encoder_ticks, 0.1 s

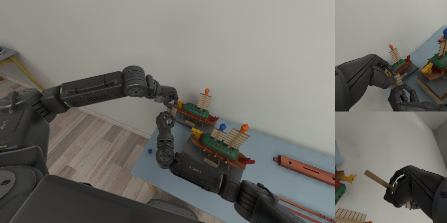R joints 29 6 -80 92 -65 -65 13, 489 98 218, 93 -36 -7, 37 90 22, 0, tips 17 29 90, 18 46 92, 5 38 53, -9 36 47, -18 35 42. L joints 62 54 -68 123 59 -58 49, 473 90 292, -8 -28 -96, -90 42 -5, 0, tips 11 -32 103, 18 -48 104, 5 -37 56, -8 -34 50, -18 -33 45. Torso joints 851. Base. Head 15 52. Camera 126 21 714, 59 15 -79, 25 -97 0
2372,2119,1133,3099,1307,1310,2201,0,17,29,90,18,46,92,5,38,53,-9,36,47,-18,35,42,2750,2657,1271,3447,2716,1391,2607,0,11,-32,103,18,-48,104,5,-37,56,-8,-34,50,-18,-33,45,851,0,0,2048,2213,2640

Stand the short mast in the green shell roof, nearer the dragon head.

2372,2119,1133,3100,1307,1310,2202,0,18,39,86,17,37,86,5,38,53,-9,36,47,-18,35,42,2749,2657,1271,3447,2716,1391,2607,11,12,-25,104,14,-59,106,5,-37,61,-8,-34,52,-18,-33,48,851,0,0,2048,2214,2640
